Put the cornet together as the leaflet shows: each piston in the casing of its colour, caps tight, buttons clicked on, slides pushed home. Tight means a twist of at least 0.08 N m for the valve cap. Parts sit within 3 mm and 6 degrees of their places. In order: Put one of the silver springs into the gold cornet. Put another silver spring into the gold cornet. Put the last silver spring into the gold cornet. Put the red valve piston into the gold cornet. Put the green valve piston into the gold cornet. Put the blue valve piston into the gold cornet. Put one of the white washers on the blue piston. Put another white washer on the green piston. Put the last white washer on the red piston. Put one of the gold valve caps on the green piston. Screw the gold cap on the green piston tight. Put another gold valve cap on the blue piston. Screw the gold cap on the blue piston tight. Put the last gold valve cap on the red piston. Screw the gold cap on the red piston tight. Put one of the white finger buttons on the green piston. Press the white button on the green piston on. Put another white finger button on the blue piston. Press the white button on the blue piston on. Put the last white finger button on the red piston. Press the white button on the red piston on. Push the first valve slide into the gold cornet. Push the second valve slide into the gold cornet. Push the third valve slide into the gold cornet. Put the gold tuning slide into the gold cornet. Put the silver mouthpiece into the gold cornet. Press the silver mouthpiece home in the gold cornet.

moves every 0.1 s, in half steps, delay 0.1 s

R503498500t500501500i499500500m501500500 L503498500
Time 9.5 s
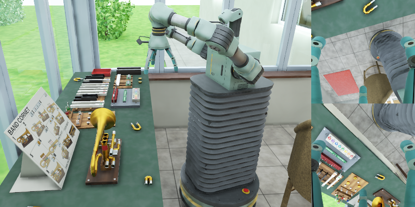C524 R502599652500600500532500405142t500418647i571541647m429541647e509569715 L502589550500600500468500595142t500582647i571459647m429459647e565550523

R499504510t500509500i492496500m508496500
R490514526500502500500t500512500i490494500m510494500
R476532554500504500500t500511500i491494500m509494500
R464548583500508500500t500508499i491495499m509495499
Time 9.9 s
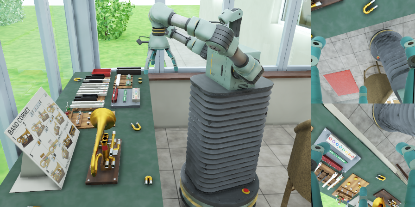C524 R501601654500600500532500405128t500428647i562536647m438536647e510570716 L502589550500600500468500595142t500582647i571459647m429459647e565550523

R453564608500510500500t500506500i491495500m509495500
R447572624500510500500t500505500i491495500m509495500
R443578631500510500500t500506500i490494500m510494500
R442578633502510501500t500507500i490494500m510494500
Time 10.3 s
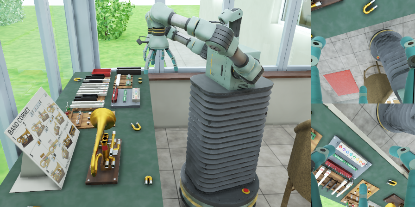C524 R492611671501600500527499404107t500436647i552530647m448530647e516578730 L502589550500600500468500595142t500582647i571459647m429459647e565550523

R442580633502512501500t500508500i490494500m510494500
R442580633502512501500t500508500i490494500m510494500
R442580633502512501500t500508500i490494500m510494500
R442578633502510501500t500508500i490494500m510494500
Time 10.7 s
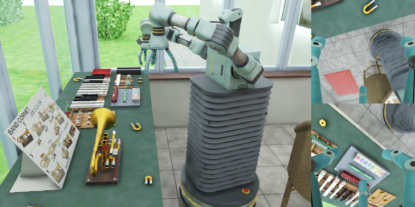C524 R482625694501600499521499402082t500445647i540523647m460523647e525587743 L502589550500600500468500595142t500582647i571459647m429459647e565550523

R442576630502510501500t500508500i489494500m511494500
R447572624502510501500t500511500i489494500m511494500
R454562606502510501500t500512500i489494500m511494500
R466548584t500512500i489494500m511494500
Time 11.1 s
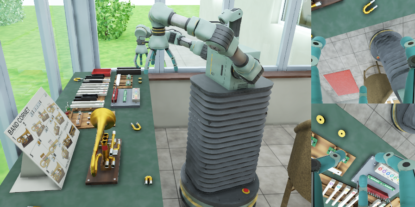C524 R472638715501600499515499401056t500457647i528516647m472516647e531594749 L502589550500600500468500595142t500582647i571459647m429459647e565550523

R478530552502504501500t500512500i493496500m507496500
R489514528t500513500i495497500m505497500
Rt500513500i496498500m504498500
Rt500505498i493495497m507495497
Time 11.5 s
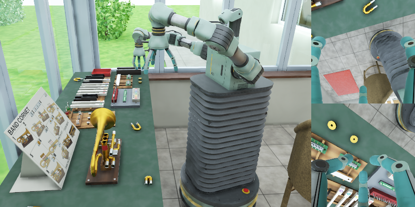C524 R468644724501600500513500401033t500472647i519511647m481511647e533596750 L502589550500600500468500595142t500582647i571459647m429459647e565550523

Rt500517492i476486486m524486486
Rt500504499i495497498m505497498
Rt500514495i486492492m514492492
Rt500495504i511507506m489507506
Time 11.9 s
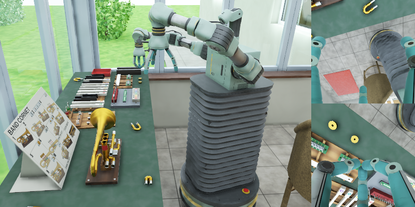C524 R468644724500600500512500401005t500484643i507503642m493503642e533596750 L502589550500600500468500595142t500582647i571459647m429459647e565550523

R505494497
R505492497
Rm495504502
hold
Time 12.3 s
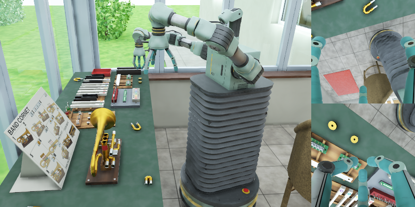C524 R469644724500600500512500401021t500481646i516509646m484509646e533596751 L502589550500600500468500595142t500582647i571459647m429459647e565550523

Ri501501500
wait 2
B502501502
B508503508
B516507518
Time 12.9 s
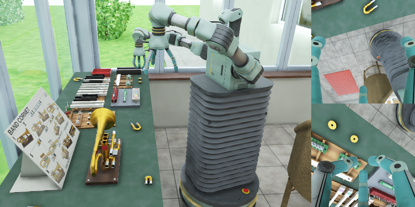C524 R468643724500600500513500401024t500480646i517510646m483510647e533596750 L502589549500600500467500595142t500582647i571459647m429459647e565550522

B526511529
B534515539
B542518547
B547521553
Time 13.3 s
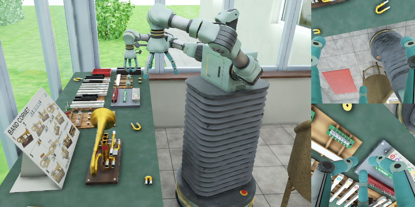C524 R454643706500600500520500402024t500480646i517510646m483510647e515596736 L501589535500600500460500592142t500582647i571459647m429459647e565550512

B551523557
B553524560
R506494500 B554524561
B552524560
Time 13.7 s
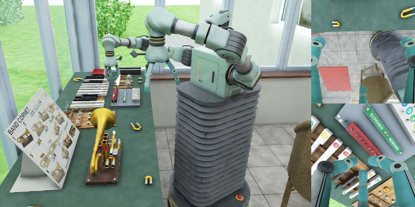C524 R424644656500600500538500407024t500480646i517510646m483510647e483596703 L501589497500600500444500583142t500582647i571459647m429459647e568550490

B550523556
B545520551
B540517545
B532514537
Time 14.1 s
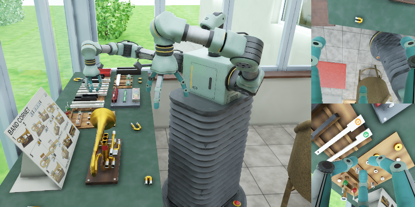C524 R406644610501600501552500415024t500480646i517510646m483510647e456596665 L508589465500600500432500573142t500582647i571459647m429459647e576550468

B524510527
B515506517
hold
hold
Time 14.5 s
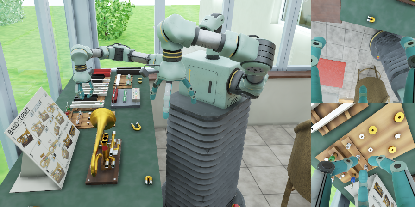C524 R400643589500600501558500418024t500480646i517510646m483510647e445596644 L512589452500600500427500568142t500582647i571459647m429459647e581549458

hold
hold
hold
hold
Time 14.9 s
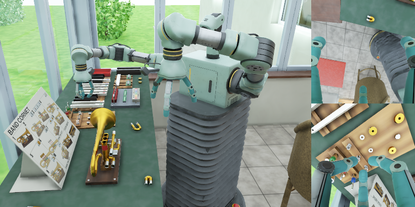C524 R400643590500600500558500418024t500480646i517510646m483510647e445596644 L513589453500600500427500568142t500582647i571459647m429459647e581549458

hold
hold
hold
hold
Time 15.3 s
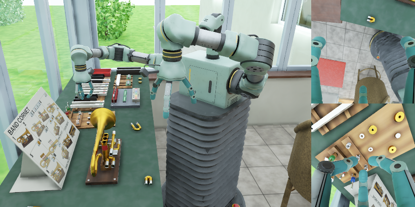C524 R400644589500600500558500418024t500480646i517510646m483510647e444596643 L512589452500600500427500568142t500582647i571459647m429459647e580550458

hold
hold
R492504506
R481514513500502500500
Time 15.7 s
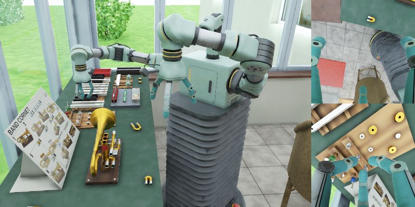C524 R400643589500600500558500418024t500480646i517510646m483510647e444596643 L512589452500600500427500568142t500582647i571459647m429459647e580550458

R465528525
R454536531500504500500
R452534530499504502500
R460528524
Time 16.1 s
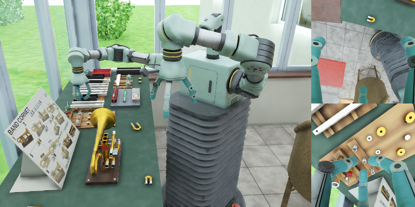C524 R394648593501600500557500418024t500480646i517510646m483510647e444597643 L512589452500600500427500568142t500582647i571459647m429459647e580550458

R477514514
hold
hold
hold
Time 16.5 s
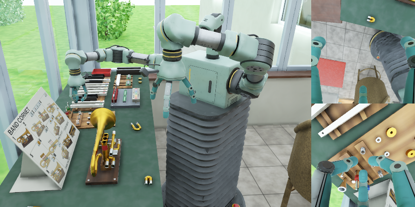C524 R390652596500600500556500417024t500480646i517510646m483510647e444598642 L512589452500600500427500568142t500582647i571459647m429459647e580550458

hold
R503514500
R501532498
R503554497
R501566496
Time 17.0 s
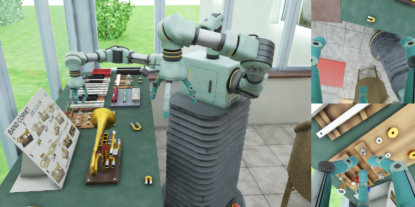C524 R390655596500600500556500417024t500480646i517510646m483510647e443599642 L512589452500600500427500568142t500582647i571459647m429459647e580550458

R501566496
R501556498t500503500i496498500m504498500
R501544498t500504500m504497500
R503536500t500504500i496498500m504497500
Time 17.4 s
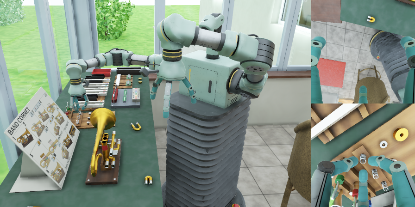C524 R389666595500600500556500417021t500481646i516509647m484509647e443602641 L512589452500600500427500568142t500582647i571459647m429459647e580550458

R503522500t500504500i496498500m505497500
Rt500504500i496498500m505497500
Rt500504500i496497500m505497500
Rt500500499i499499499m502499499
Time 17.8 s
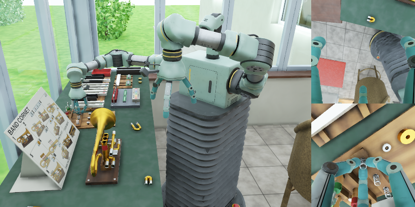C524 R389670595500600500556500417011t500486647i512507647m489506647e443604641 L512589452500600500427500568142t500582647i571459647m429459647e580550458

Rt500503498i495497497m505497496
Rt500506497i491495495m509495494
Rt500509496i488494493m511494493
Ri489495494m510494494
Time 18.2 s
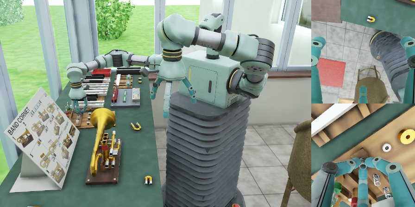C524 R389670595500600500556500417009t500486646i512506646m490506646e443604641 L512589452500600500427500568142t500582647i571459647m429459647e580550458

R504486498
R505470494t500507497
R514450478502500501500
R528434453
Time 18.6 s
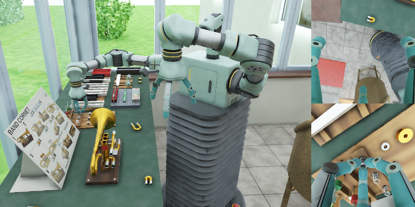C524 R389668595500600500556500417009t500487646i511506646m490506646e443604641 L512589452500600500427500568142t500582647i571459647m429459647e580550458

R543422424
R556414403
R564408391
R566406385e477460432
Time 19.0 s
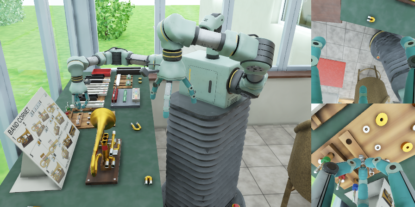C524 R396655582500600500556501417009t500487646i511506646m490506646e442600638 L512589452500600500427500568142t500582647i571459647m429459647e580550458

R568404384
R568406384
R570410381
R572416376
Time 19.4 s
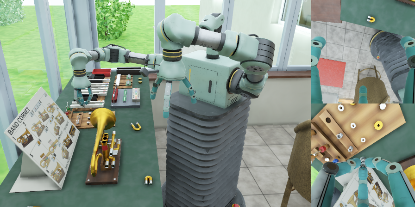C524 R407640563499600500556501417009t500487646i511506646m490506646e438594627 L512589452500600500427500568142t500582647i571459647m429459647e580550458

R573426372
R575440369
R578452366
R581468363
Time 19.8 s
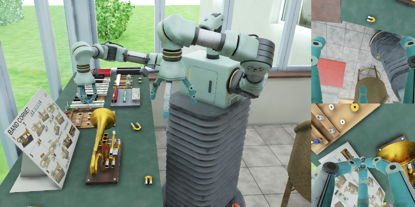C524 R418629541499600501556501417009t500487646i511506646m490506646e436586610 L512589452500600500427500568142t500582647i571459647m429459647e580550458

R580482360
R580494360
R580504360
R580510360
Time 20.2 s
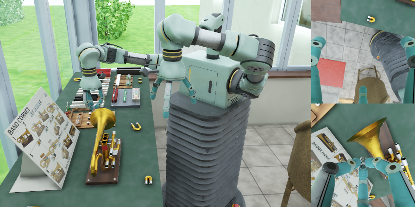C524 R431626518500600501556501417009t500487646i511506646m490506646e437583589 L512589452500600500427500568142t500582647i571459647m429459647e580549458

R578516363
R575516369
R564518391
R548522422
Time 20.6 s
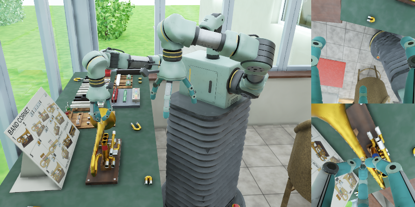C524 R443629495500600501556501417009t500487646i511506646m490506646e443584567 L512589452500600500427500568142t500582647i571459647m429459647e580549458

R528520456
R514514481
hold
Rt500508496i490494494m509494495
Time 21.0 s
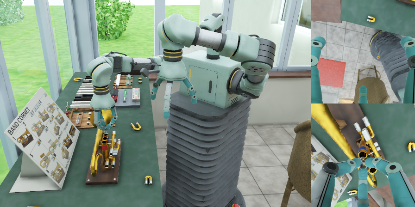C524 R448632487500600501556501417009t500487646i511506646m490506646e448586556 L513589452500600500427500568142t500582647i571459647m429459647e581549458

hold
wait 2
R500498503
R500498506
hold
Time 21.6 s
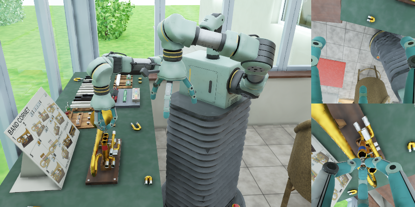C524 R448632487500600500556501417009t500487646i511506646m490506646e448586556 L513589452500600500427500568142t500582647i571459647m429459647e581549458

R500498506
hold
hold
hold
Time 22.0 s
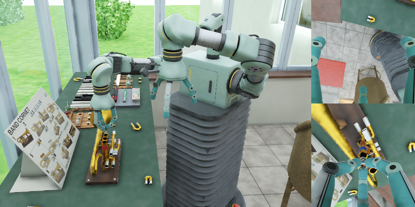C524 R448633487500600500556501417009t500487646i511506646m490506646e448586557 L513589452500600500427500568142t500582647i571459647m429459647e581549458

R503510503
R503522505
R503534505
R503536505t500506497i492496496m507495496
R503526503t500502499i497499499m502498499
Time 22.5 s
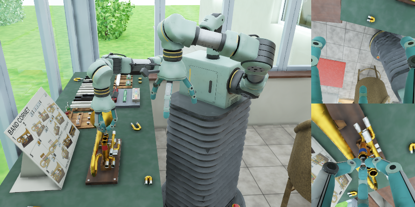C524 R448636488500600500556501417009t500487646i511506646m490506646e447589557 L513589452500600500427500568142t500582647i571459647m429459647e581549458

Rt500499500i501500500m499500500
Rt500498500i502501500m498501500
Rt500497500i503501500m497502500
Rt500496500i504502500m497502500
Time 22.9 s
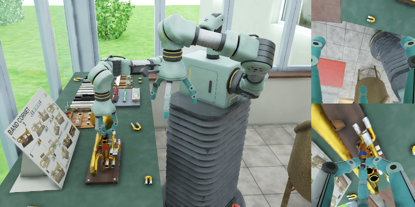C524 R448639488500600500556501417012t500485646i513507646m488506647e447591557 L512589452500600500427500568142t500582647i571459647m429459647e581549458

Rm496503500
Ri503502500m496502500
Rt500499500m497502500
Rt500499500
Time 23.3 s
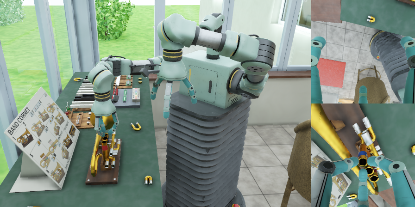C524 R448639488500600500556501417019t500482646i516508646m485508646e447591557 L513589452500600500427500568142t500582647i571459647m429459647e581549458

hold
hold
R498482509
R490468520
R469464547
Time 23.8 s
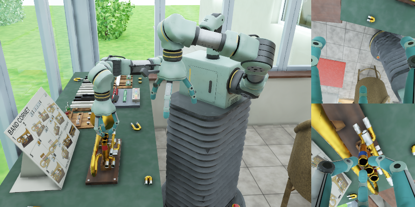C524 R448638488500600500556501417023t500481646i517509646m483510646e447591558 L513589452500600500427500568142t500582647i571459647m429459647e581549458

R448470580
R429476605
R418478623
R415482630
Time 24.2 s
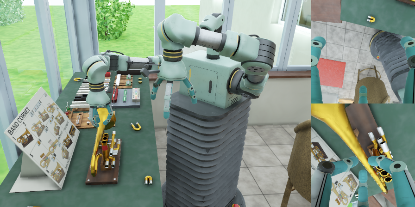C524 R439633501499600500556501417023t500481646i517509646m483510646e442588568 L513589452500600500427500568142t500582647i571459647m429459647e581549458

R412488633
R412502633
R412512630
R413526629500500500500
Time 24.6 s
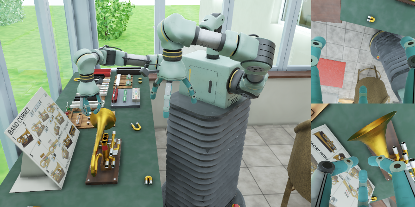C524 R424632523500600500556500417023t500481646i517509646m483510646e437587588 L512589452500600500427500568142t500582647i571459647m429459647e581549458

R416538626
R417552624
R420560621
R422566618500500500500
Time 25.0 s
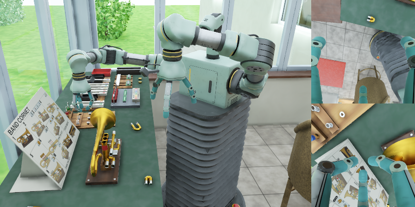C524 R410639543500600500556500417023t500481646i517509646m483510646e435590607 L512589452500600500427500568142t500582647i571459647m429459647e580550458

R426568614
R434568602
R447566584
R465560557
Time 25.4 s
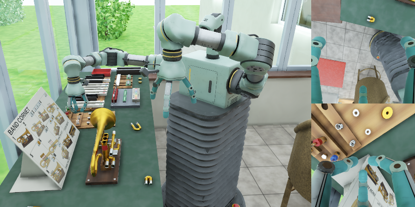C524 R397651562501600500556499417023t500481646i517509646m483510646e436596620 L512589452500600500427500568142t500582647i571459647m429459647e580550458

R482554532
R494536513
hold
hold
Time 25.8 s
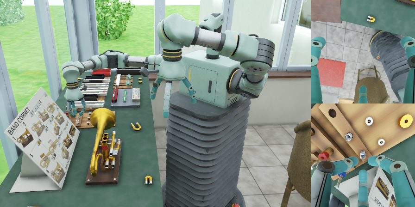C524 R393660568501600500556499417023t500481646i517509646m483510646e437601624 L512589452500600500427500568142t500582647i571459647m429459647e581550458

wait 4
R504496498
hold
hold
R504508498
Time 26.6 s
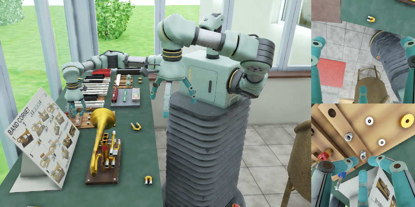C524 R393660567500600500556500417023t500481646i517509646m483510646e437601624 L512589452500600500427500568142t500582647i571459647m429459647e580550458

R504522498
R504532498
R503536500500502500500t500503500i497498500m503498500
R503536500t500504500i496498500m504498500
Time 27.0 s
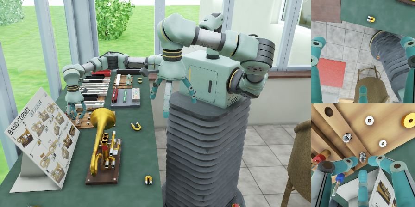C524 R394663567500600500556500417023t500481646i517509646m483510646e437603623 L512589452500600500427500568142t500582647i571459647m429459647e580550458

R503532500i496498500m504498500
R503522500t500504500i496498500m504498500
Rt500504500i496498500m504498500
Rt500504500i496498500m504498500
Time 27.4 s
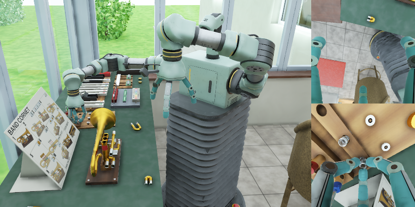C524 R394670567501600500555500417013t500485646i513507647m487507647e437605623 L512589452500600500427500568142t500582647i571459647m429459647e580550458

Rt500499500i498499500m505497500
Rt500502499i496498498m504498498
Rt500506497i492495495m507496495
Rt500509496i488494493m510494493
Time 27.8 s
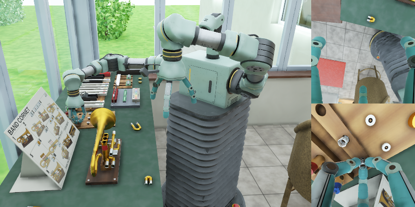C524 R394670567500600500555500417010t500486646i512506647m489506647e437606623 L512589452500600500427500568142t500582647i571459647m429459647e580550458

hold
R504486498i490494494
R507466495
R516438482
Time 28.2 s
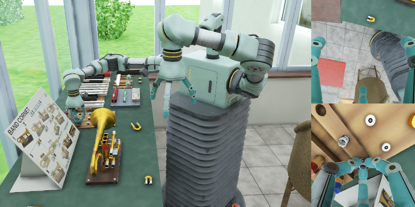C524 R394669567500600500555500417009t500487646i511506646m490506646e437605623 L512589452500600500427500568142t500582647i571459647m429459647e580550458

R530414460
R544394435
R556382416
R565382402
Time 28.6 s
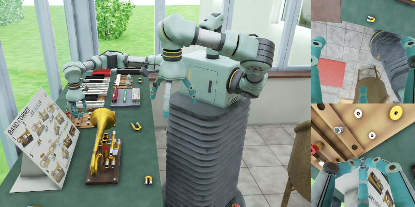C524 R398656560500600500555500417009t500487646i511506646m490506646e436601621 L512589452500600500427500568142t500582647i571459647m429459647e581550458

R574392392
R580410382
R587428371
R589446365
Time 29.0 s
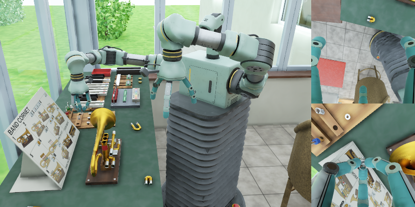C524 R410639542500600500555500417009t500487646i511506646m490506646e435592609 L512589452500600500427500568142t500582647i571459647m429459647e580550458

R593462361
R595474359
R596480358
R596484358
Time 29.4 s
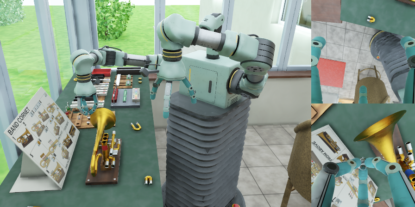C524 R424633519500600500555500417009t500487646i511506646m490506646e436588589 L512589452500600500427500568142t500582647i571459647m429459647e580550458

R596484358500498500500
R595486362
R589486368
R577494389
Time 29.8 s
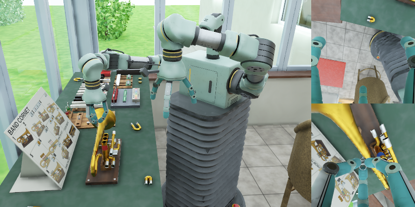C524 R439631495500600501556500417009t500487646i511506646m490506646e443585567 L512589452500600500427500568142t500582647i571459647m429459647e580549458

R556504419
R535512451
hold
hold
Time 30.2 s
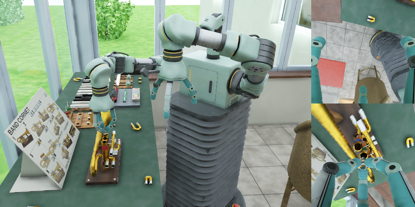C524 R448632481500600501556500417009t500487646i511506646m490506646e452585551 L513589452500600500427500568142t500582647i571459647m429459647e581549458

R502500501
hold
hold
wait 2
Rt500508496i491493495m508494495
